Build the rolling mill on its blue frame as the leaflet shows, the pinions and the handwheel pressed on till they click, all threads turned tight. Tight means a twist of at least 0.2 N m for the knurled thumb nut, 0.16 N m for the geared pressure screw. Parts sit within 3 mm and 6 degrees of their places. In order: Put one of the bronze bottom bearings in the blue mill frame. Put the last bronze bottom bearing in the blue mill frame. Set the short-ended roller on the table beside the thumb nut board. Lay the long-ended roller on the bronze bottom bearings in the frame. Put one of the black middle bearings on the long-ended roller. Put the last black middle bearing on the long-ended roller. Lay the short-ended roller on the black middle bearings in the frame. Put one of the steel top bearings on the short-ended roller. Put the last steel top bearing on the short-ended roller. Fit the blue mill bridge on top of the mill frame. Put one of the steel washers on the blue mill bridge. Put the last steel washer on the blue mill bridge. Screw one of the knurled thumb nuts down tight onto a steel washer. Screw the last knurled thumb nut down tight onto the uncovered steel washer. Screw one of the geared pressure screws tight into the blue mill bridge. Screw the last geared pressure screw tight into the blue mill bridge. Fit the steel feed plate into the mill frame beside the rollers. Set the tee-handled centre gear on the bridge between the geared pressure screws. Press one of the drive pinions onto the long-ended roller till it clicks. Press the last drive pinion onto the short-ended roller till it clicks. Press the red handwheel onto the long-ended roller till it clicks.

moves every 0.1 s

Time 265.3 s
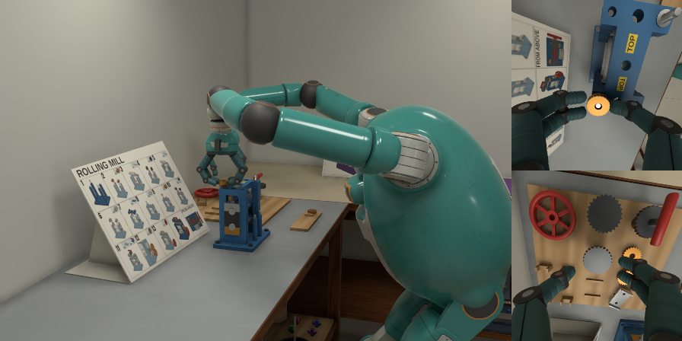C512 R475606756499600500599501485062t500460645i512539646m488539646e548543771 L478592653500600500599500486027t500524630i512479630m488479630e505540583

L500500500500442500500t500500499
L499500499500441500500
L499500500500441500500
L500500500500442500500e503490501
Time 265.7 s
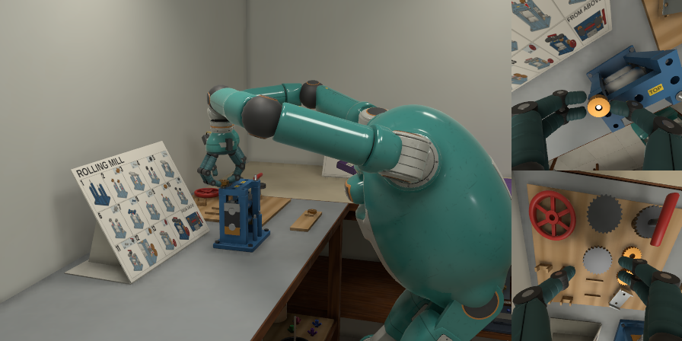C512 R475606756499600500599501485062t500460645i512539646m488539646e548543771 L478592653499600501573500568028t500524629i512479630m488479630e505537583

L500500500500442500500
L500500500500442499500t500499500
L500501499500441499500
L500499500499441500500e504489503
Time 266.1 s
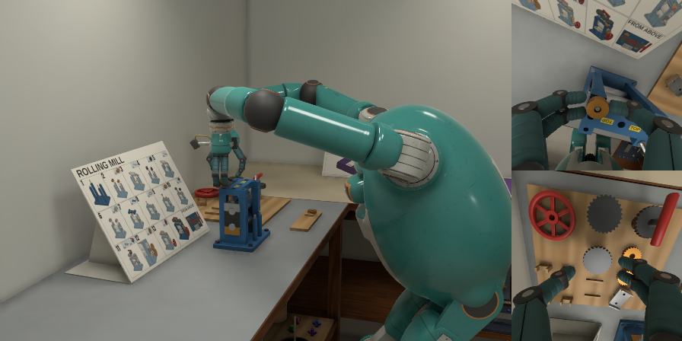C512 R475606756499600500599501485062t500460645i512539646m488539646e548543771 L478592653500600501505499600027t500524629i512479630m488479630e507534583

L500499500499442500500i500499500m500499500
L500500500500442500500
L500500500500441500500
L500500500500442500500e505487505
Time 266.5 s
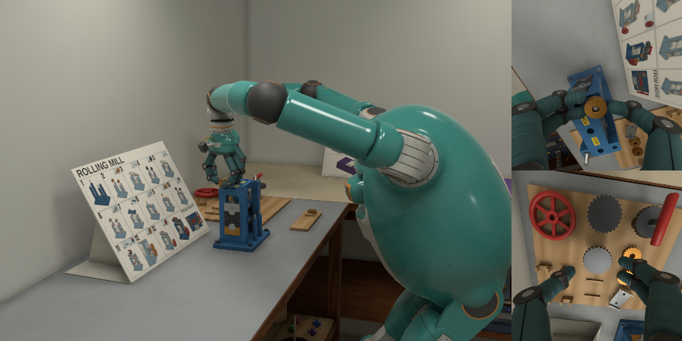C512 R475606756499600500599501485062t500460645i512539646m488539646e548543771 L478592653500600500418499558028t500523629i512478630m488479630e508529584

L500500500500442500500
L500500500500442500500
L500500500499442500500
L500500500499441499500
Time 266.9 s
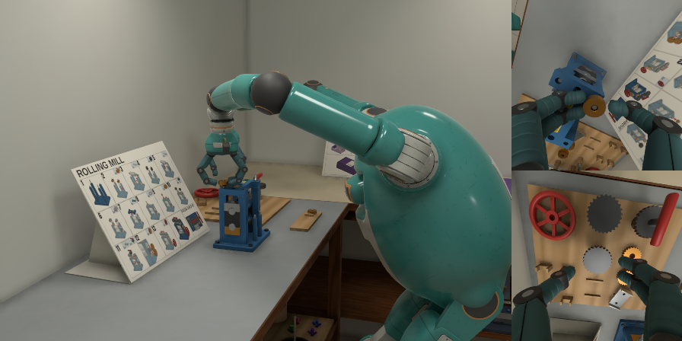C512 R475606756499600500599501485062t500460645i512539646m488539646e548543771 L478592653499600500403499474028t500523629i512478630m488478630e510524586

L500500500500441500500
L500500500500441500500
L500500500500442500500t500496500i500504500m500504500e508486507
L500500500500442500500t500495500i500505500
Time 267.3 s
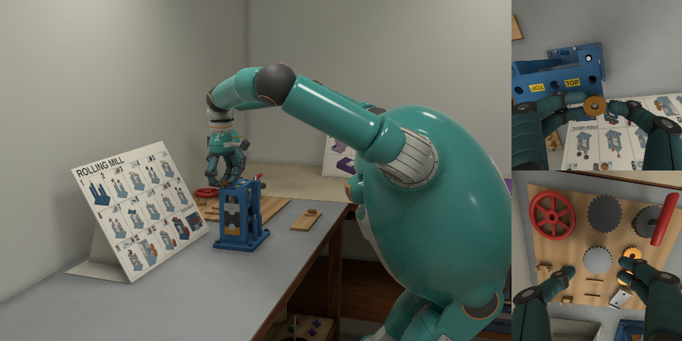C512 R475606756499600500599501485062t500460645i512539646m488539646e548543771 L478592653500600500460500409027t500523629i512479630m488479630e513519588

L500499500500446500500t500495500m500504500
L500500500500466500500t500499500i500499500m500503500
L500500500500488500500t500495497i500505497m500504498
Lt500489493i500510495m500508496
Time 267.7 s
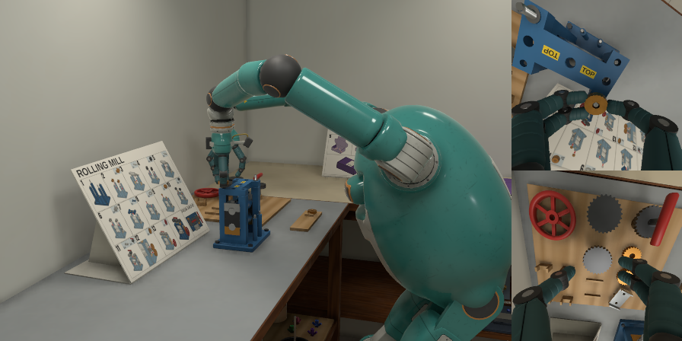C512 R475606756499600500599501485062t500460645i512539646m488539646e548543771 L478592653499600501511501401021t500520629i512480631m488483630e515516590

Lt500491495i500509496m500506497
Lm500504498
hold
L500499501500513500500t500494497i500507497m500502499
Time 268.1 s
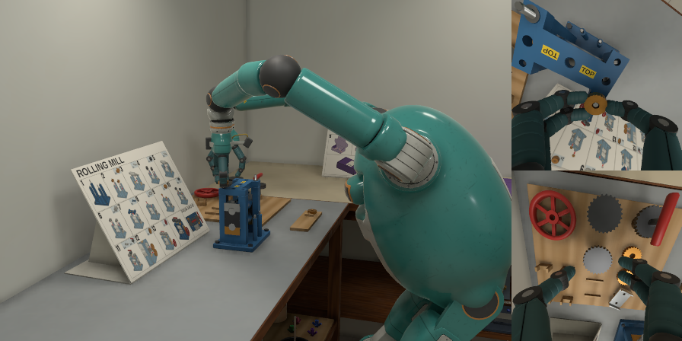C512 R475606756499600500599501485062t500460645i512539646m488539646e548543771 L478592653499600500508500400018t500518629i512481630m488485629e515516590

L501499501500536500500i500508497m500503499
L501499501500552500500t500491495i500511496m500505498
L501499501500557500500t500492497i500509497m500504499
L501499500500557500500t500492496i500510496
